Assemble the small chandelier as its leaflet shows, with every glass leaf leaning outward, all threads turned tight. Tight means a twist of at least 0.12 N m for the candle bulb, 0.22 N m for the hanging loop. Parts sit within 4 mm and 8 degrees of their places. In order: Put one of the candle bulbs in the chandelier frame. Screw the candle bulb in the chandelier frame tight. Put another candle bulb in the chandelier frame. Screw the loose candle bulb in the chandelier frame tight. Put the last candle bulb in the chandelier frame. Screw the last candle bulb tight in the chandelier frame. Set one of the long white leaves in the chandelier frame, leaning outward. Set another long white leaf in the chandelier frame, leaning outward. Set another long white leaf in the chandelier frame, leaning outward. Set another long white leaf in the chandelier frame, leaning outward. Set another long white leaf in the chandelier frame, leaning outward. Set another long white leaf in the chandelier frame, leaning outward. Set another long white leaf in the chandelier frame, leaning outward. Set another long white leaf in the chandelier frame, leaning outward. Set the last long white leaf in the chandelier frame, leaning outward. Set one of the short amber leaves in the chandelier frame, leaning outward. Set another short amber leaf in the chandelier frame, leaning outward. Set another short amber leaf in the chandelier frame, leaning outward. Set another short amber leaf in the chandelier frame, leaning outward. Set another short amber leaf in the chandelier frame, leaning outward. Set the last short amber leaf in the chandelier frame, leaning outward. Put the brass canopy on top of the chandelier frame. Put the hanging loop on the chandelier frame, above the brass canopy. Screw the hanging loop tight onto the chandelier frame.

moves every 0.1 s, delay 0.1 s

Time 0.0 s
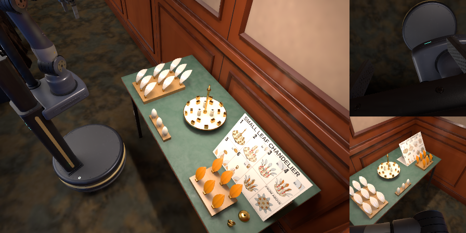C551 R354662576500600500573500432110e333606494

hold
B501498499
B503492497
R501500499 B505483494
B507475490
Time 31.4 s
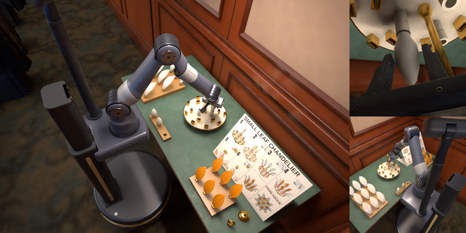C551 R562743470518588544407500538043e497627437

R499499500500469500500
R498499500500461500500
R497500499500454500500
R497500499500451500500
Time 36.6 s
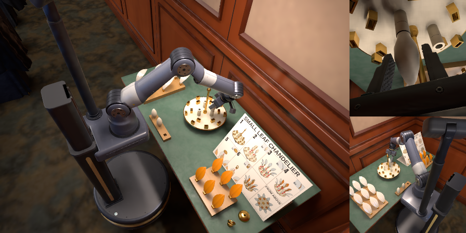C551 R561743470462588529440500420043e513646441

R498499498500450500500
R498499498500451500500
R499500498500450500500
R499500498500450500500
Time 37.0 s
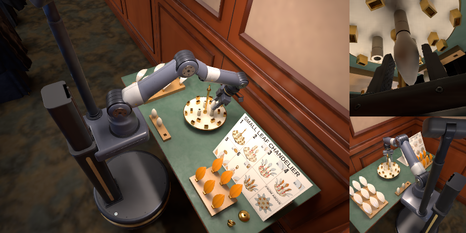C551 R561743469453588494512500401043e516654451

R500499498500453500500
R500499498500457500500
R500499499500466499500
R500499499500476499478
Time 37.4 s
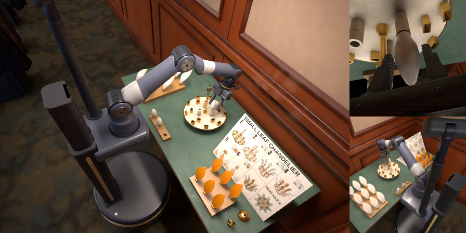C551 R561743468466588468569500427043e512652459

R500499499499488500500
R500499499499496500500
hold
hold
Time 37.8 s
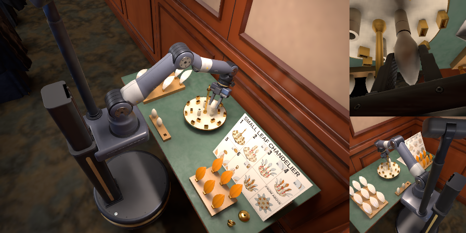C551 R561743468470588463577499436034e511651460

hold
R499500500500511500500
R499500500500523500500
R498500500500534499500
R498500500500543499500
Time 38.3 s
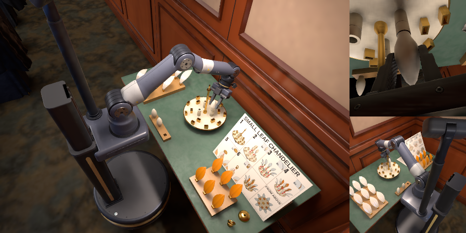C551 R561743468462588471560500420034e514654457

R498500501500548500500
R499500501500549500500
R499500501500550499500
R499500501500550499500
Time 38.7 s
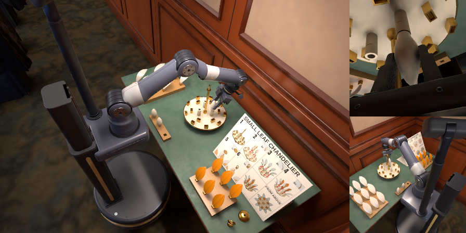C551 R561743469453588503493500400034e516652447

R500500501500550500500
R500500501500549500500
R500500500500545500500
R500500500500541500500
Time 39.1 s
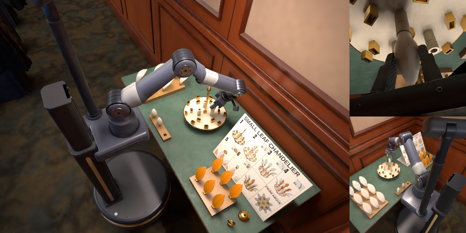C551 R561743470468588535427501431034e511642439

R500499500500534501500
R500499499500529501500
R499499499499527500500
R500499499499527500500
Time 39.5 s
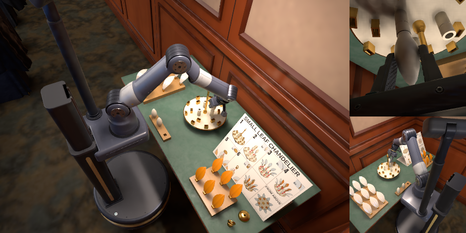C551 R562743470487588546404501473035e505635436

R499499499500526501500
R499499499500523501500
R499499498500514500500
hold
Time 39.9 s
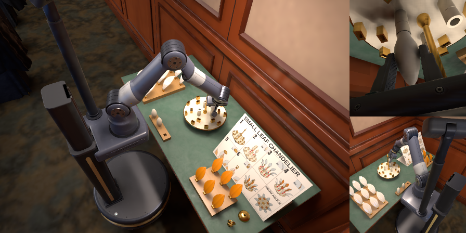C551 R562743470503588548400500506034e502631436

hold
R498499499499501501510
hold
R498499499500501500500
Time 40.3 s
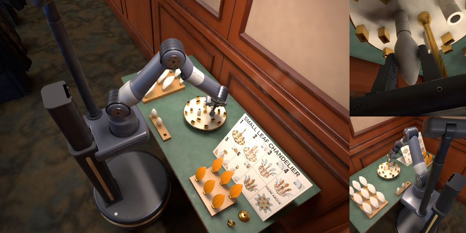C551 R562743470504588547400500508034e501631436

hold
hold
R499499499
R500497498
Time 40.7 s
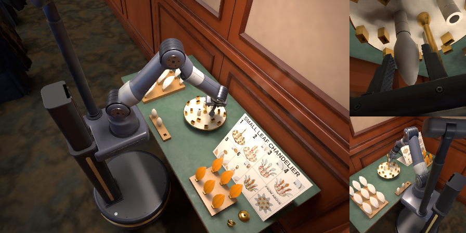C551 R562743470504588548400500509044e501631436

R499488493
R497477488500498500500
R489471485500492500500
R479472486500483500500
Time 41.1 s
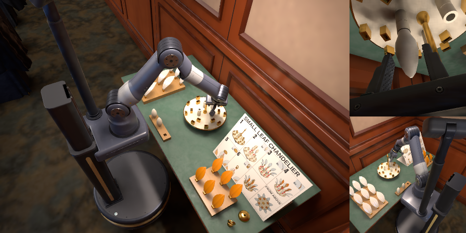C551 R561736466503588548400500506044e497627433

R468483492500472501500
R459493498500463501508
R455499500500459500500
R454500499500458500500
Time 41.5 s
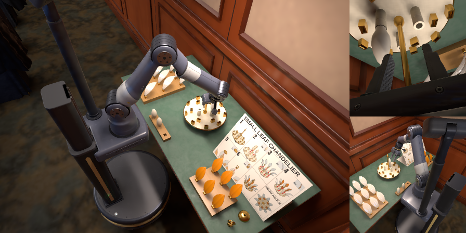C551 R547730464483588544407500462050e493624433

R455502498499458501500
R456503497499459501500
R456505497500458501500
R457506496500458501500
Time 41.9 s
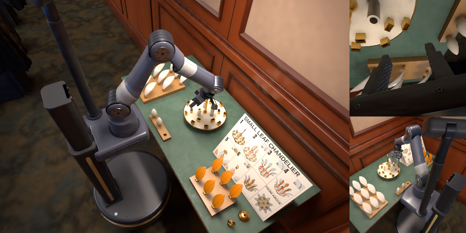C551 R527731462460588525447500415052e490622439

R458507496500459500500
R459507496500459500500
R460509496500459500500
R461510496500459500500
